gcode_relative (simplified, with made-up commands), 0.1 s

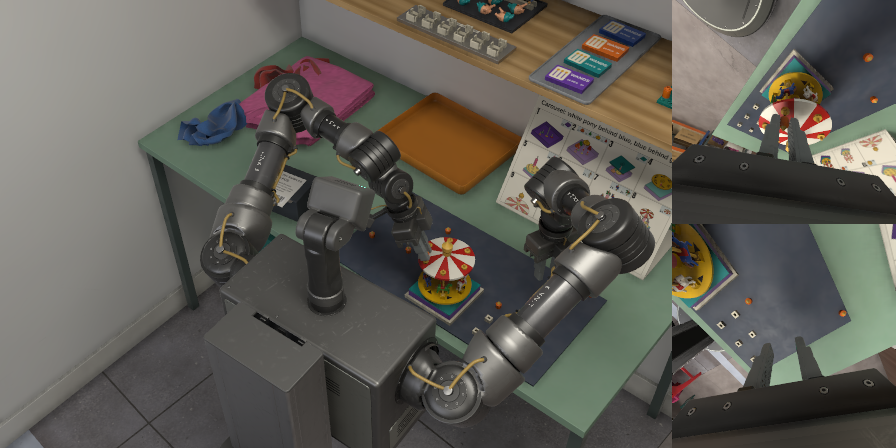R 555 -196 158, 0 0 -100, 90 -43 0, 31. L 436 44 172, 14 -34 -93, 92 39 0, 13. Base. Camera -653 -635 1566, 53 46 -71, 61 -79 -5

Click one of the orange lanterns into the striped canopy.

T2 G91 G1 X0.1 Y0.0 Z-3.8 A0.0 B0.0 C0.0 S0.0
